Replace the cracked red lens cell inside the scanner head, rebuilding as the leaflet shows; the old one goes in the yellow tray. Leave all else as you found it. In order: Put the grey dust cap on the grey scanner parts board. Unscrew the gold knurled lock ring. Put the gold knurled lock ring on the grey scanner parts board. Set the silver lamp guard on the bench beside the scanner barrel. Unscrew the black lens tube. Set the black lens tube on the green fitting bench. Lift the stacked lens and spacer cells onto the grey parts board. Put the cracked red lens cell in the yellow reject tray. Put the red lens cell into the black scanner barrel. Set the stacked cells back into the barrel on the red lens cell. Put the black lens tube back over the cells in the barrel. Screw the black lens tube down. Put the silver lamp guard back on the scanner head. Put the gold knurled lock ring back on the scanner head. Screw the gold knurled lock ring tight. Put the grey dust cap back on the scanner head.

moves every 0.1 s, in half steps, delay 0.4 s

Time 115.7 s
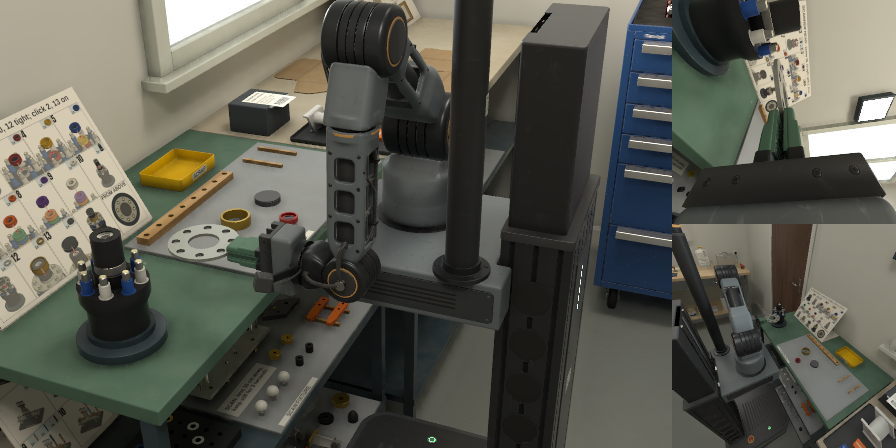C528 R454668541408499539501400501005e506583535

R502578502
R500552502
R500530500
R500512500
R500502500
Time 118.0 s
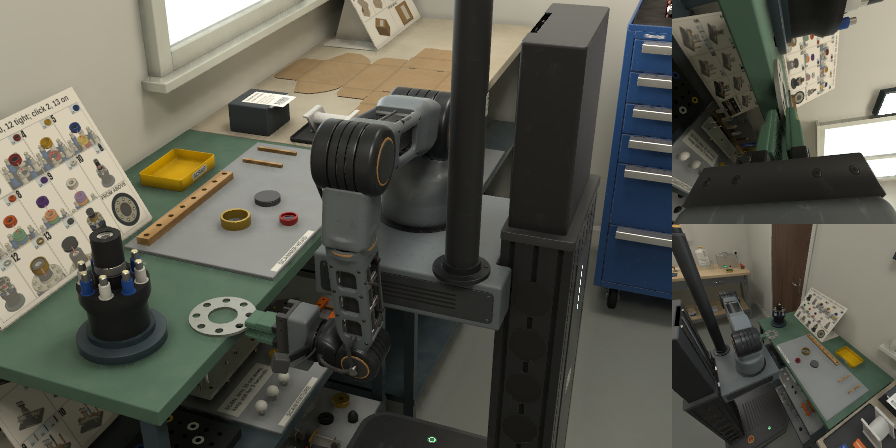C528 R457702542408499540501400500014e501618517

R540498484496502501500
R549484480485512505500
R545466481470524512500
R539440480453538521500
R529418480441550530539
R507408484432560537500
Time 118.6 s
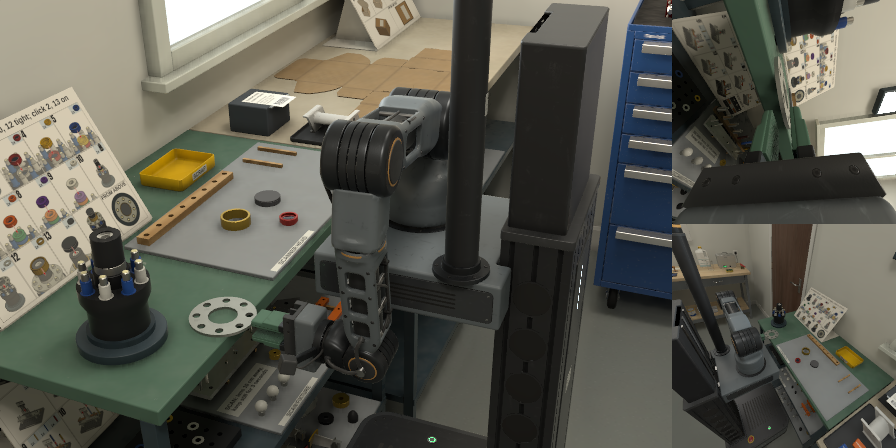C528 R461702540408500540501400501018e506618516

R484408491429564542500
R467414496429568546500
R457422498432568548500
R451430499436570551500
R449434502441572552500
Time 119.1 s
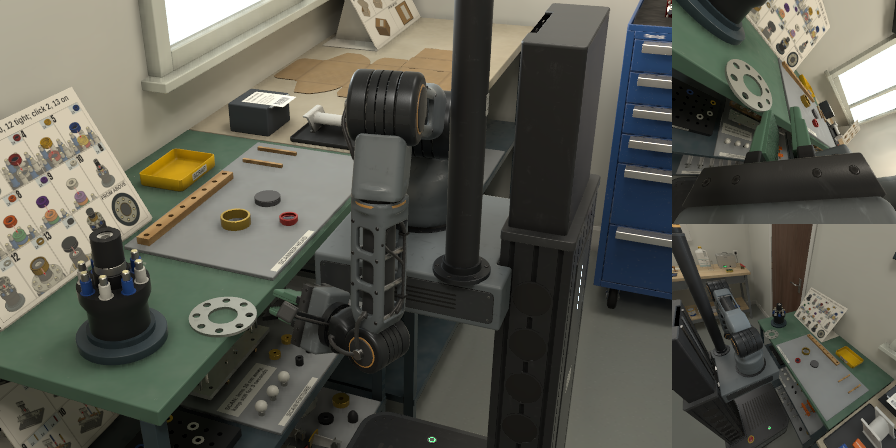C528 R470685535429508570530414541022e511599521

R445440500443574552500
R443444501445574551500
R439448499449576551500
R435450498450578548500
R429452499452580548500
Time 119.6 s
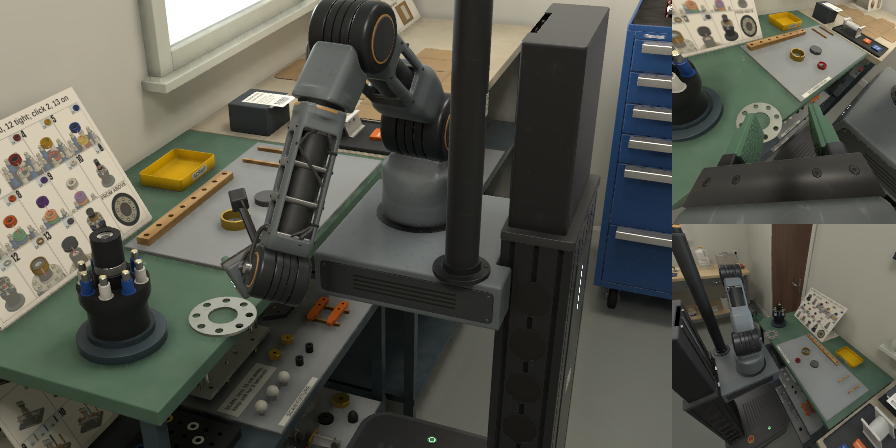C528 R458664535474540588588472539057e501581539

R425454500454582545500
R416456500453584544500
R410458499453584542500
R402468500454584537500
R398482501457578533500
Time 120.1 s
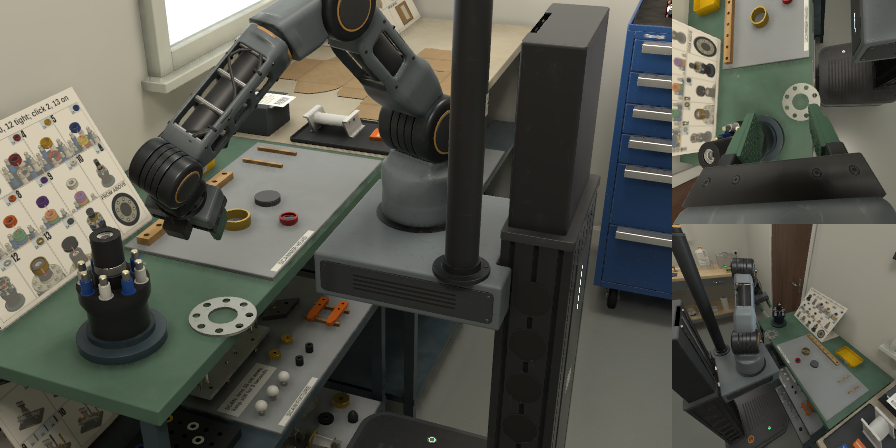C528 R441649535506576565592521467057e494574554

R415510502464564525500
R441536501471550520500
R469554500480532514500
R489562498489516508500
R500542498496506503500
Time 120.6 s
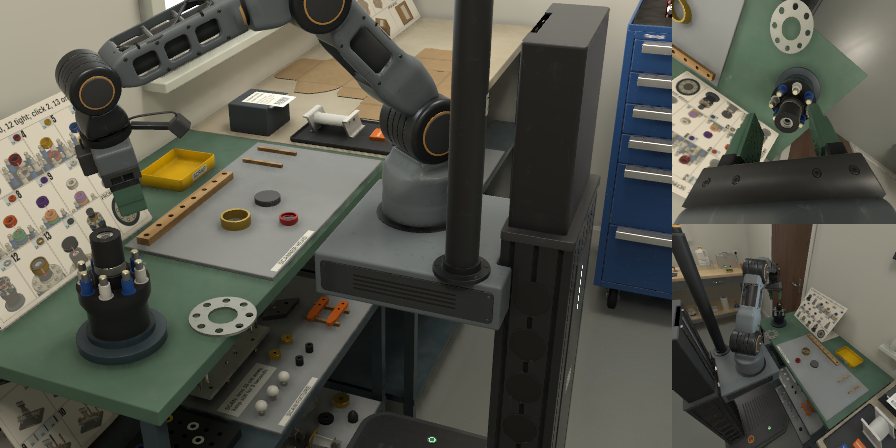C528 R415639534507598518529515406057e485575564

R502516500
hold
hold
R500510498
R500522498
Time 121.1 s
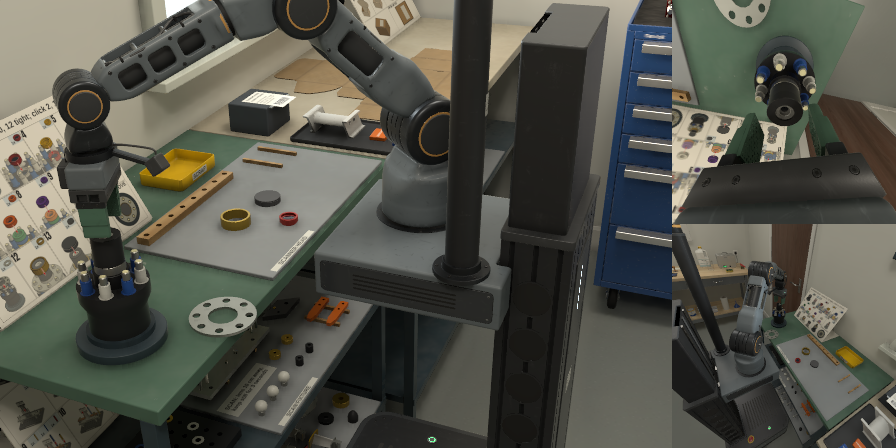C528 R407651534499600500500500400057e482577567

R498542498
R498556500
R500546500
R502526502
R500510500
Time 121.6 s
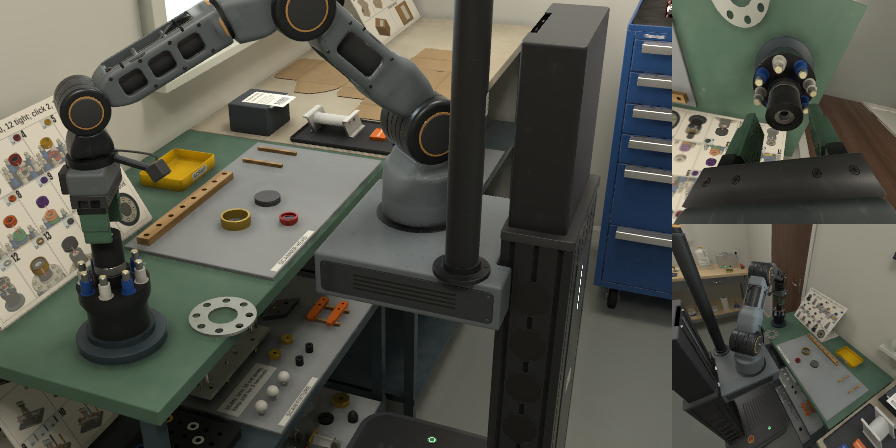C528 R407653534499600500501500400057e481578566

hold
R500500500
R502498500500500500475
hold
R500500500
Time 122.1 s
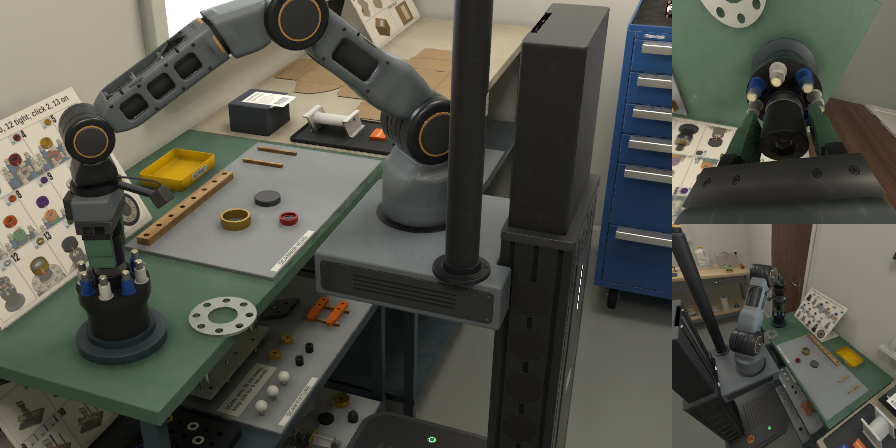C528 R406663534499600501501501400057e478581565

hold
hold
R500500500
hold
hold
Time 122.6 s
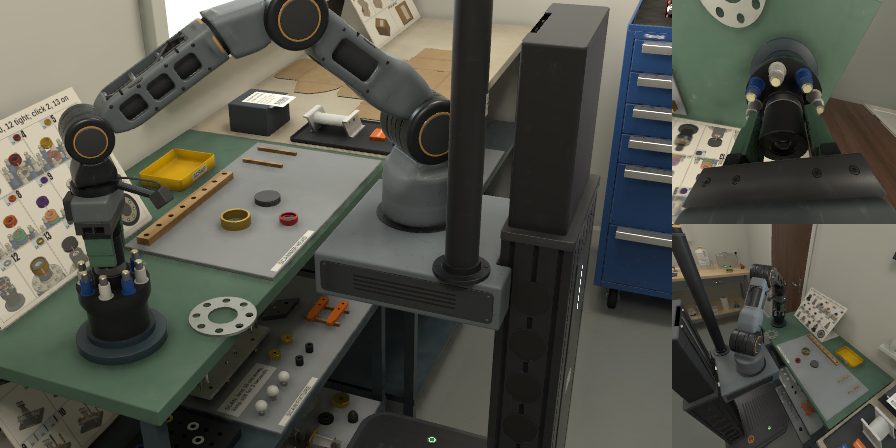C528 R406663534499600501501501400047e479581565

R500500500500484500500
R500500500500464500500
R500500500500434500500
R500500500500408500500
R500500500500396500500
R500500500500394500500
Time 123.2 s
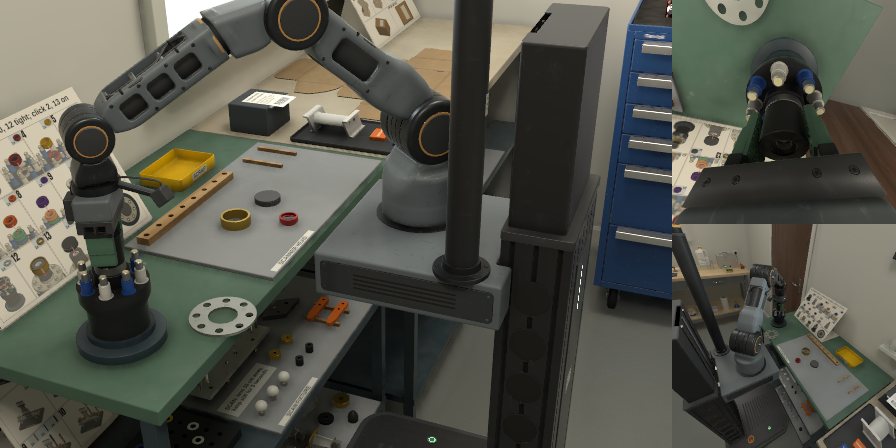C528 R406663534499600500509500400046e479581565

R500500500500396500500
R500500500500396500500
R500500500500396500500
R500500500500396500500
R500500500500396500500
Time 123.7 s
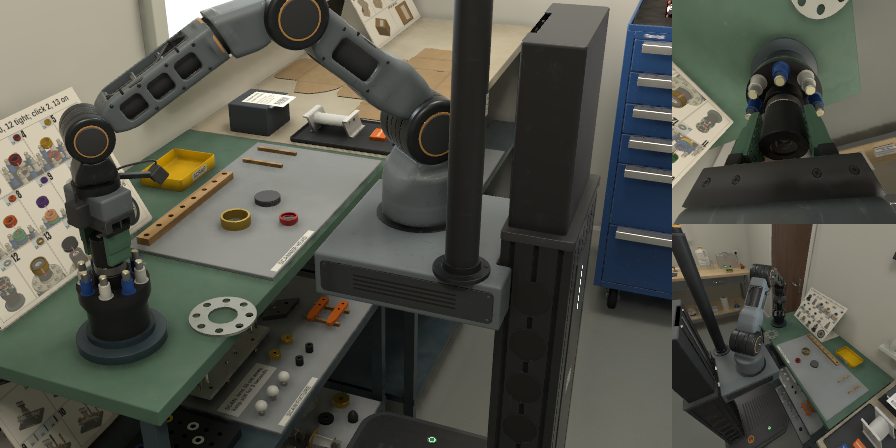C528 R406663534499600500583501444046e479580565

R500500500502396500500
R500500500502394500500
R500500500502394500500
R500500500502396500500
R500500500502396500500
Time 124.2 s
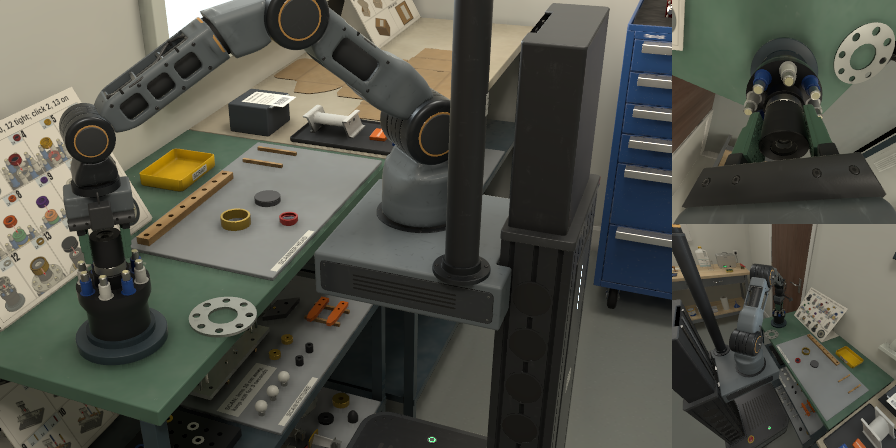C528 R406663534499600500592501539046e479580565

R500500500502396500500
R500500500502404500510
R500500500502440500500
hold
hold
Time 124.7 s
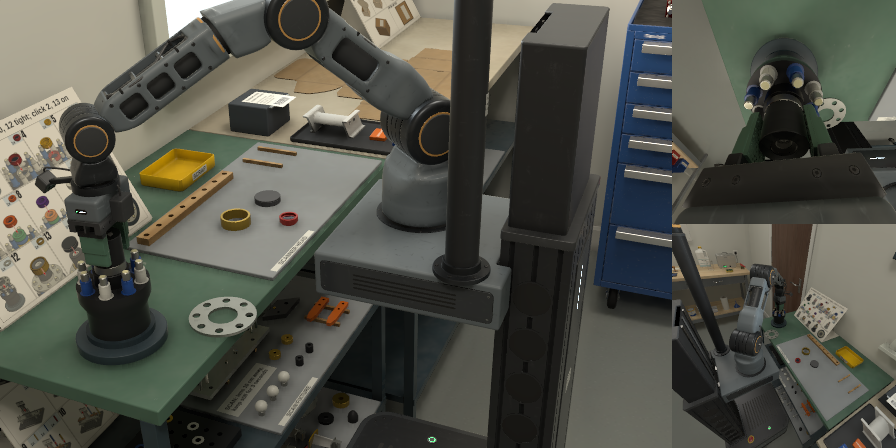C528 R406663534499600500517501599046e479580565

R500500500500508500500
R500500502500546500500
R500500502500588500500
R500500500500606502500
R500500500500608502500
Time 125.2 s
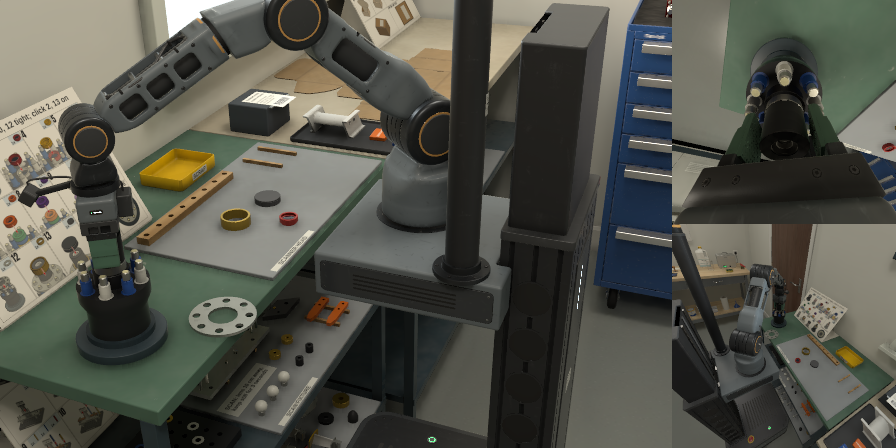C528 R406663534499600500482500598056e479581565

R500498500500608500500
R500498500500610500500
R500500500500610500500
R500500500498608500500
R500500500498608500500
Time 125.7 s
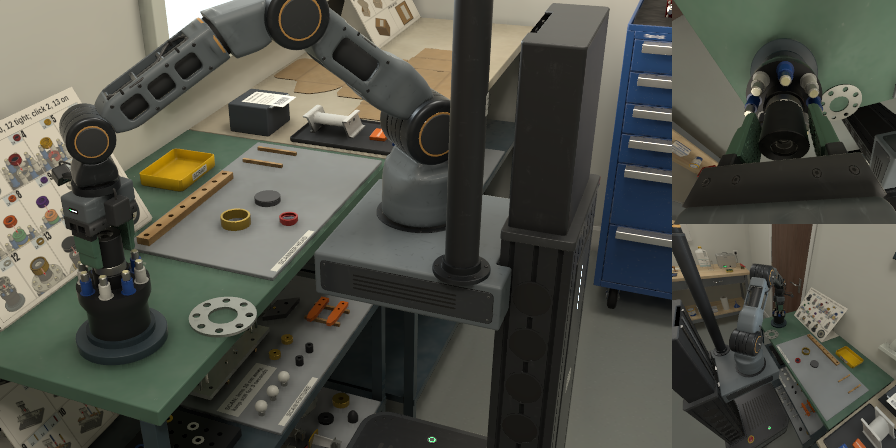C528 R406663534498600500562501579056e479580565

R500500502500610500500
R500500500500610500500
R500500500500610500500
R500500500500608500500
R500500500500608500500
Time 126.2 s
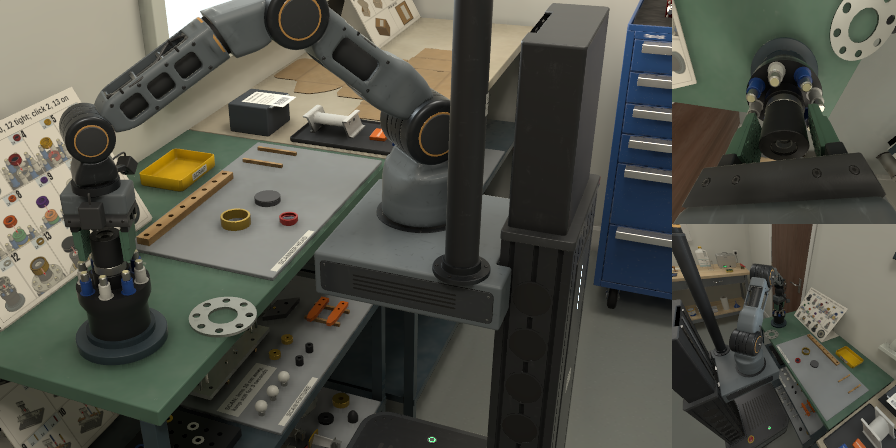C528 R406663534499600500599501486056e479580565

R500500500500610500500
R500500500498610500500
R500500500498608500500
R500500502500608500500
R500500500500610500500
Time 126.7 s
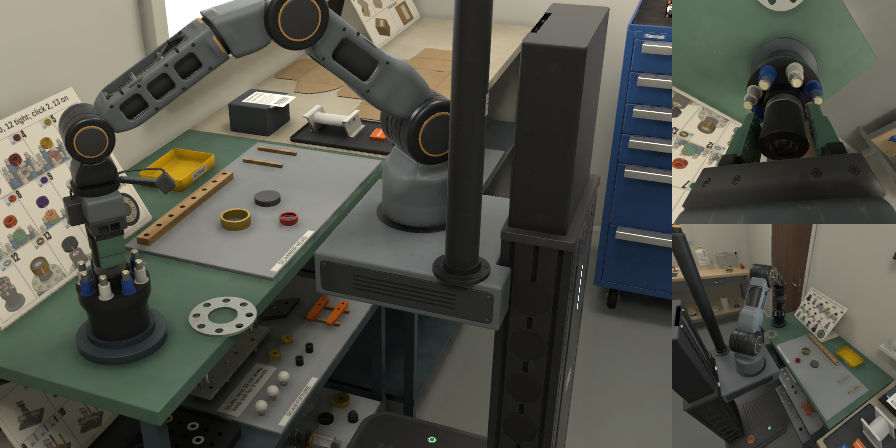C528 R406663534499600501538501407056e479581565

R500500500500610500500
R500500500500608500500
R500500500500608500500
R500498500500610500500
R500498500500610502500
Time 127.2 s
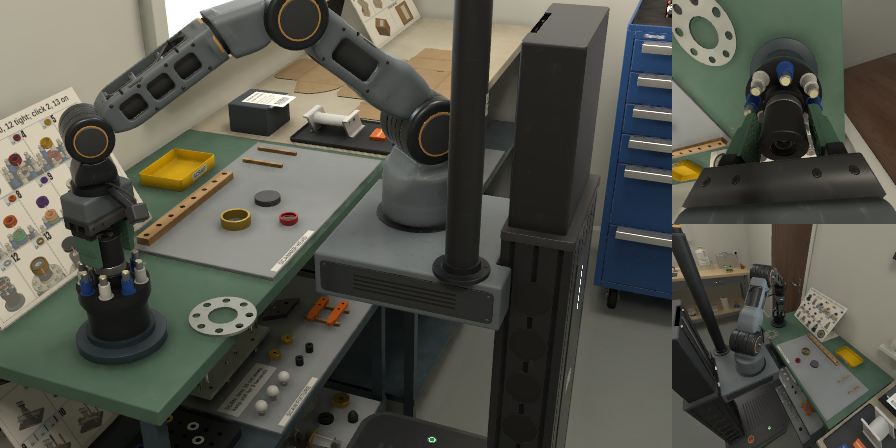C528 R406663534499600500439499421056e479581565

R500500500500608502500
R500500500498608500500
R500500502498610500500
R500500502500602500500
R500500500500562500500
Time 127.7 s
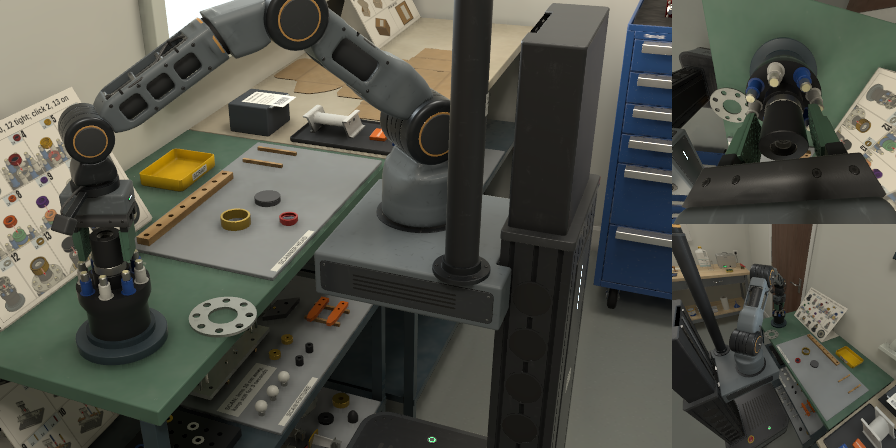C528 R406663534499600501401499513056e479581565

R500500498500522500500
hold
R502500500500498500476
hold
R500500500500500500500
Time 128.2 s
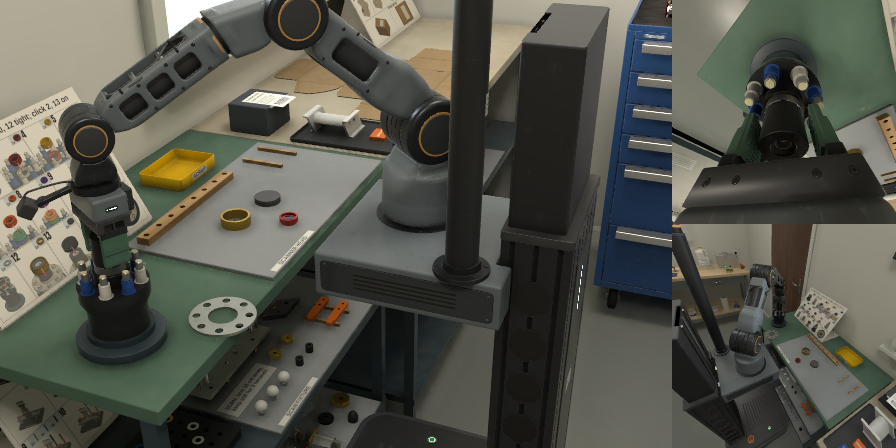C528 R406663534499600500440499580056e479581565

hold
hold
hold
hold
hold
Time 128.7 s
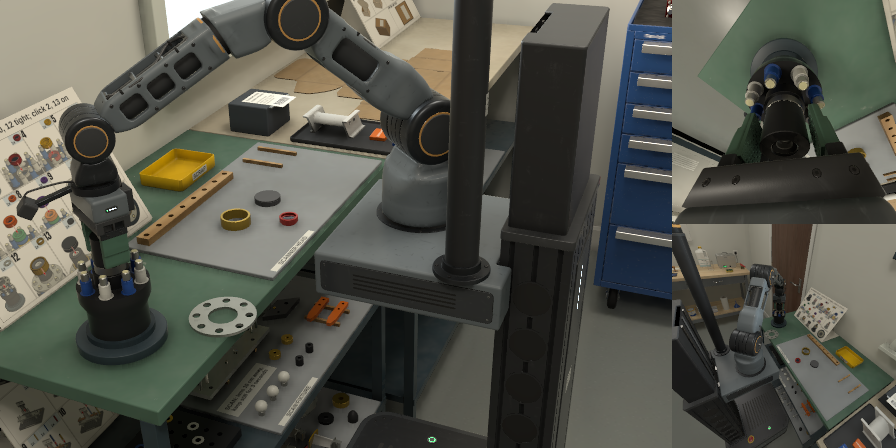C528 R406663534499600500440499580052e479581565

R500498500500454500500
R500498502500408500500
R500498502500392500500
R500498502500390500500
R500498502500390500500
R500498500500390500500
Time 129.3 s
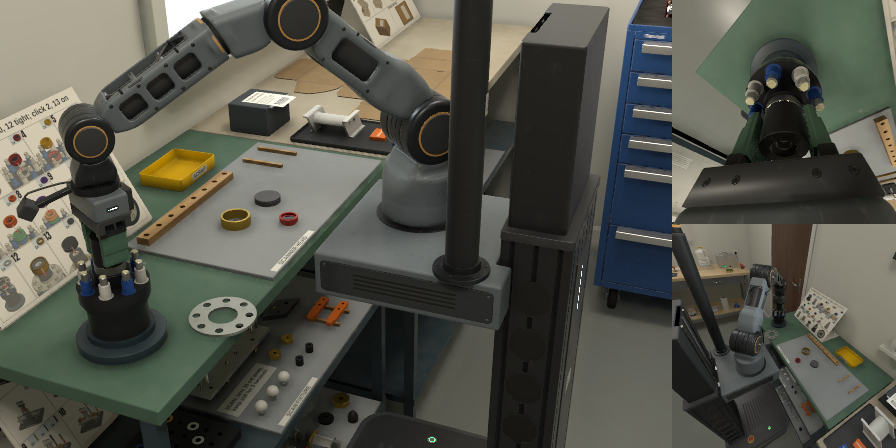C528 R406663534499600500430499571046e479581565

R500498500500392500500
R500498500500392500500
R500498500500390500500
R498498500500390500500
R498498500500390500500
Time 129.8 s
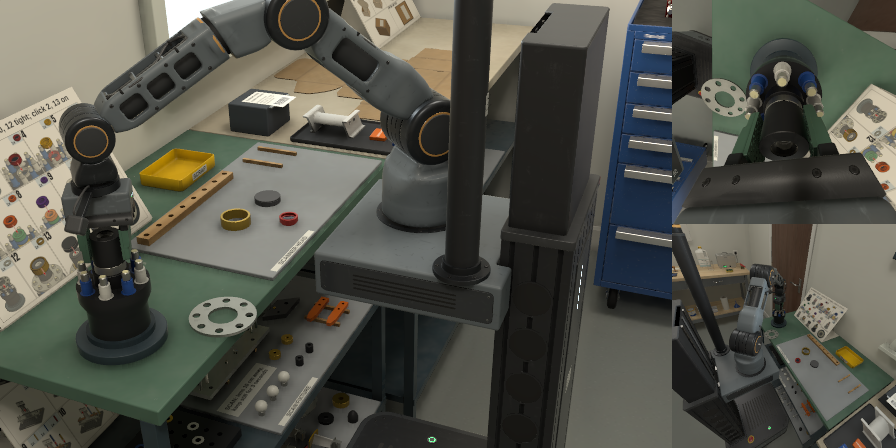C528 R406663534499600500403499475046e479580565

R498498500500390500500
R498498500500392500500
R498498500500392502500
R498498500500390502500
R498498500500390500500
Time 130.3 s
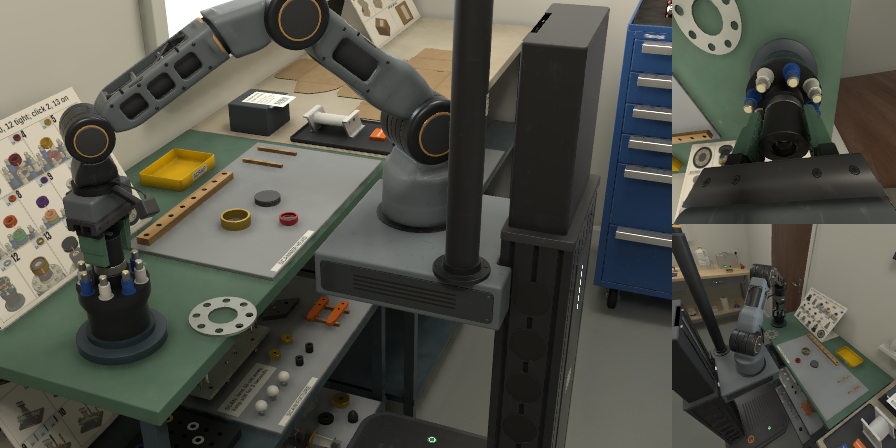C528 R407663534499600500472500404046e479581565

R498498500500390500500
R498498500500392500500
R500498500500392502500
R500498500500390502500
R500498500500390502500
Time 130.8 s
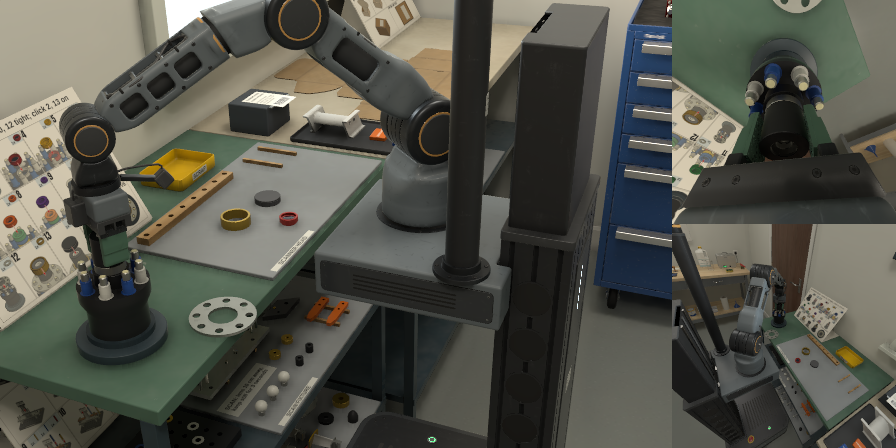C528 R407663534499600500569500428046e479580565

R500498500500392502500
R500498500500392502500
R500498500500390502500
R500498500500390502500
R500498500500390502500
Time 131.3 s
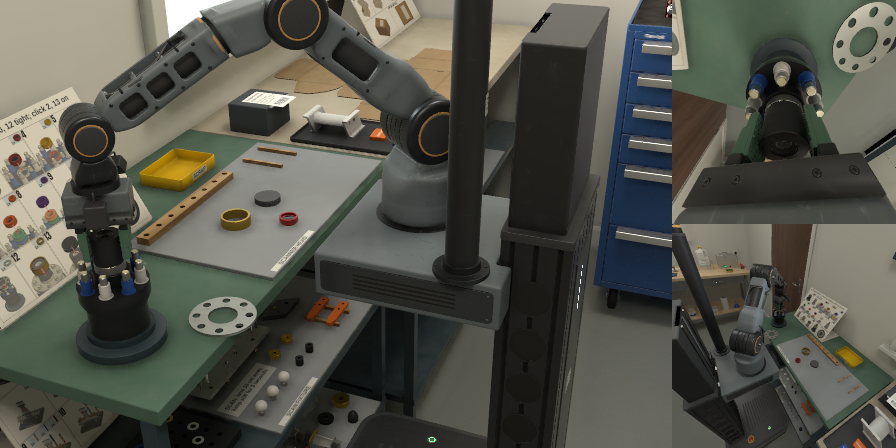C528 R406663534499600500597501523046e479580565

R500498500500390502500
R500498500500398502510
R500498500500438502500
R500498500500478502500
hold
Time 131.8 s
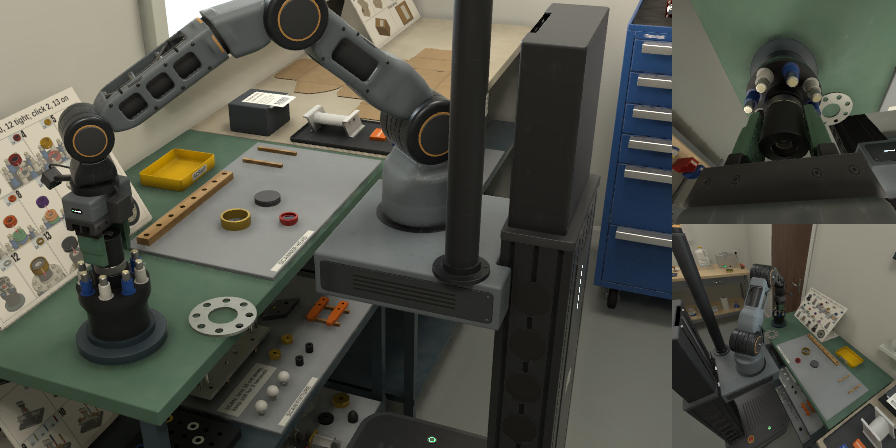C528 R406663534499600500529500596046e479581565

R500502500500508500500
R500502500500548500500
R500500502500588500500
R500498502500606500500
R500500500500610500500
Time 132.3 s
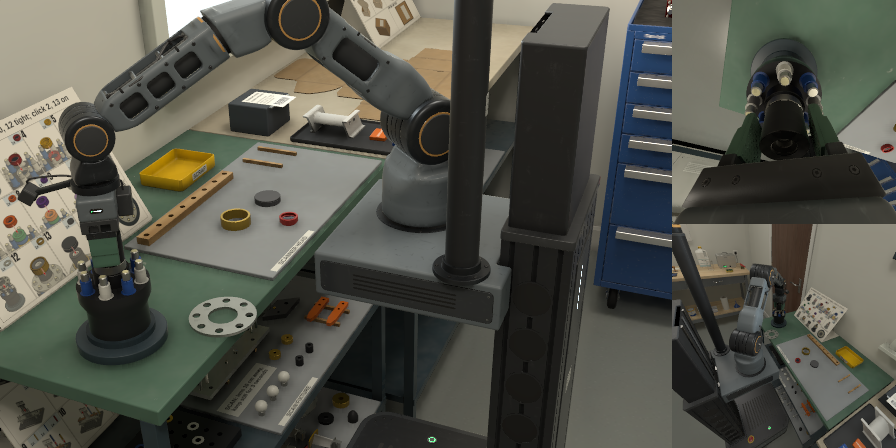C528 R406662534498600500480500598056e479580565

R500500500500610500500
R500500500500608500500
R500500500500608500500
R500500500500610500500
R500500500500610500500
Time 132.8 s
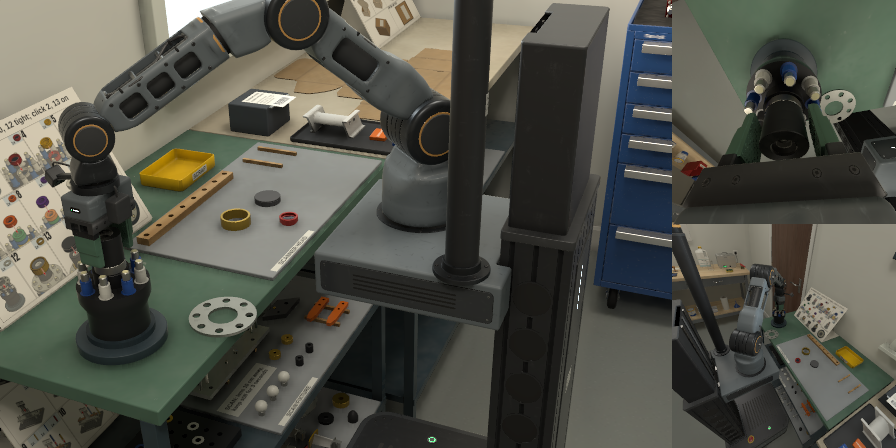C528 R406663534499600500554500584056e479581565

R500500500500608502500
R500500500500608502500
R502498500498610500500
R500500500498610500500
R500500502500608500500
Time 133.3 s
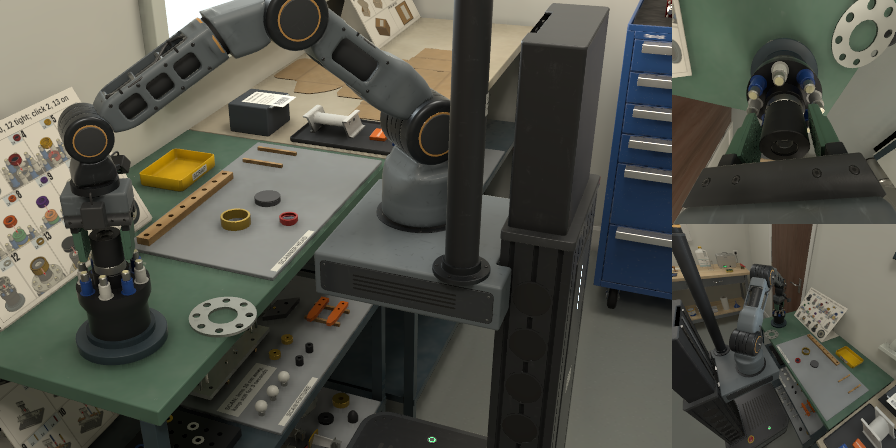C528 R406663534499600500600501496056e478581565

R500500500500608500500
R500500500500610500500
R500500500500610500500
R500500500498608500500
R500500500498608500500
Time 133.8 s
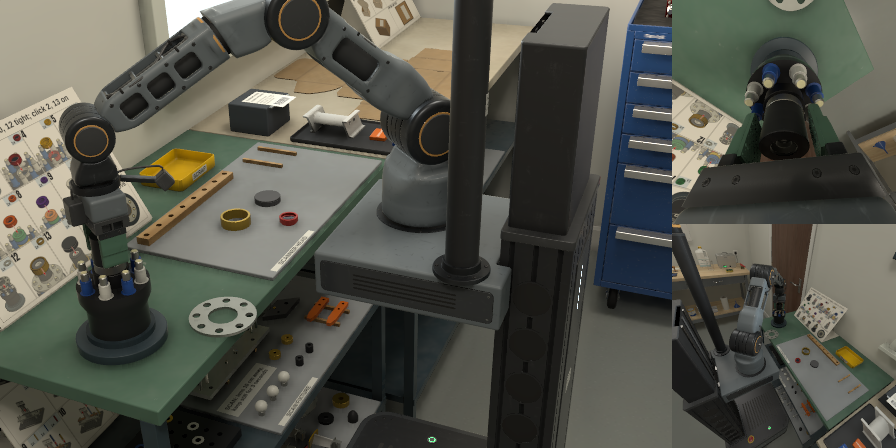C528 R406663534499600500547501412056e479580565

R500498502500610500500
R500500500500610500500
R500500500500608500500
R500500500500608500500
R500500500500610500500
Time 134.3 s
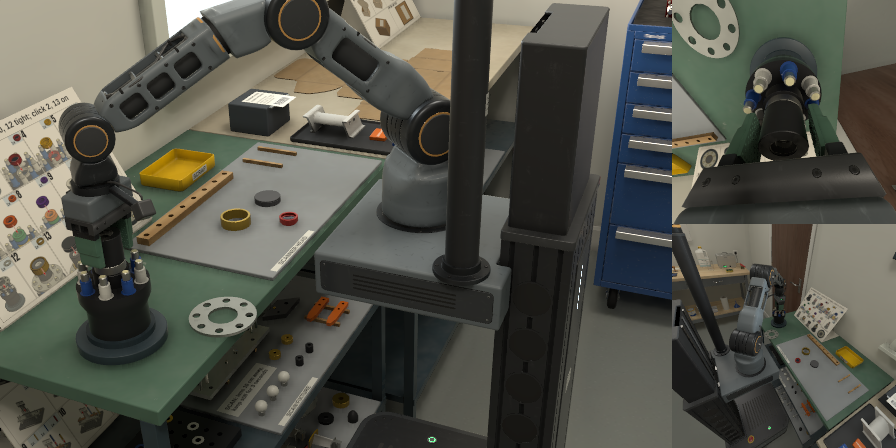C528 R406663534499600500448499415056e479580565

R500500500500610500500
R500500500500610502500
R500500500500608502500
R502498500498600500500
R500498500498564500500
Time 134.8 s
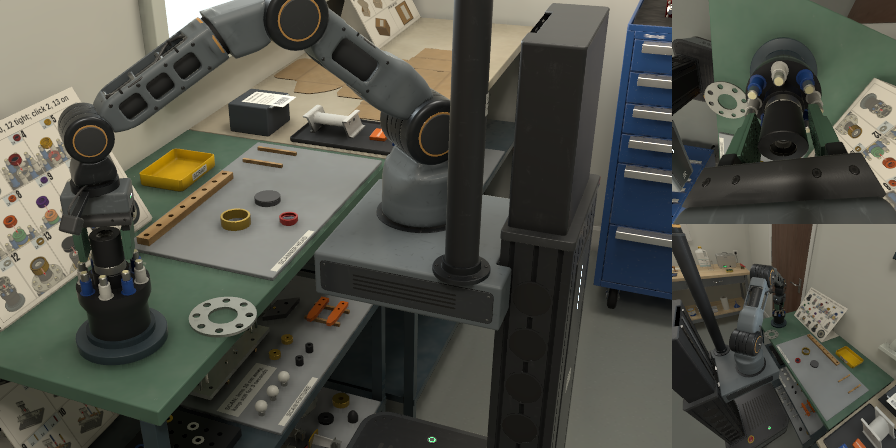C528 R406663534499600500400499502056e478581565

R500500502500522500500
hold
R500500500500500500476
hold
hold
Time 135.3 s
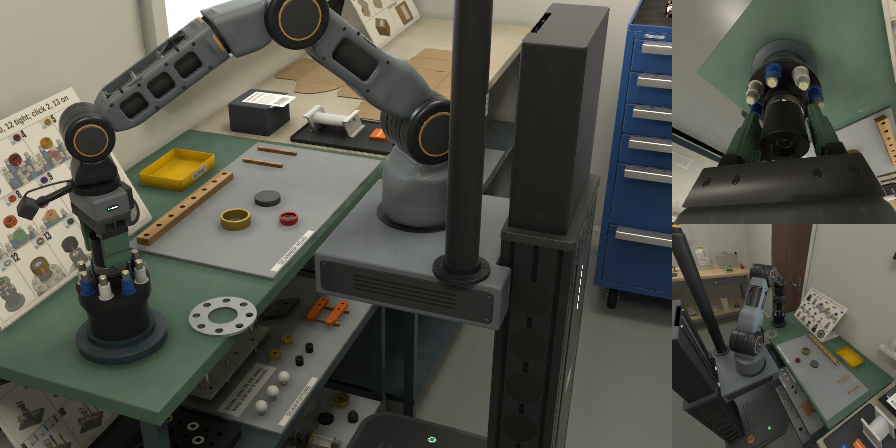C528 R406663534499600500440499580056e479580565

hold
hold
hold
hold
hold
hold
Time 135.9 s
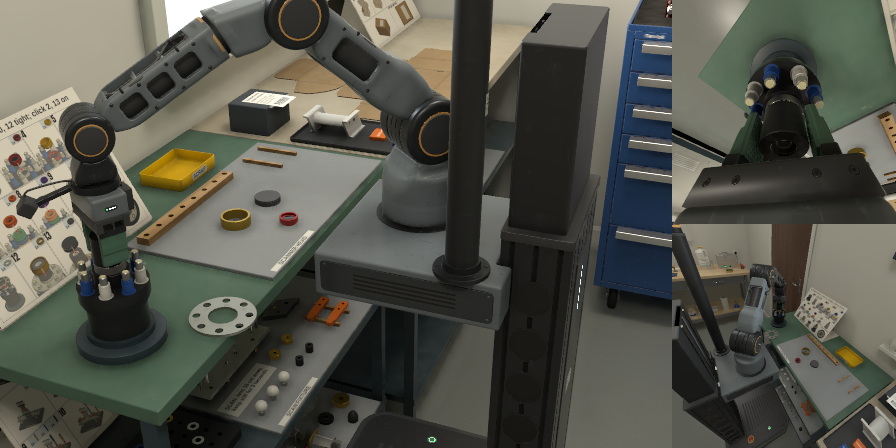C528 R406663534499600500441499581046e479580565

hold
R500500500500452500500
R500500500500406500500
R500500500502392500500
R500500500502392500500
R500500500502392500500
R500500502502390500500
R500500502502390500500
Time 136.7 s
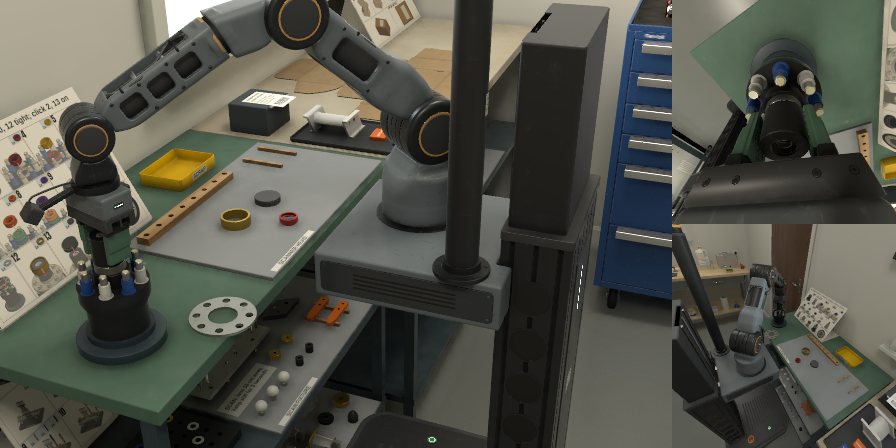C528 R406663534499600500417499555046e479580565

R500500500502390500500
R500500500500390500500
R500500500500392500500
R498500500500392500500
R498500500500390500500
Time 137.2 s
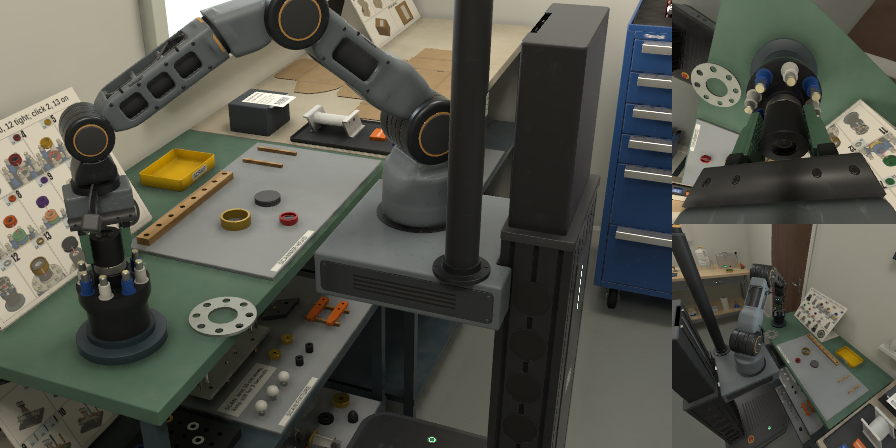C528 R406663534499600500410499456046e479580565

R498500500500390500500
R498500500500392502500
R498500500500392502500
R498500500500390500500
R500500500500390500500
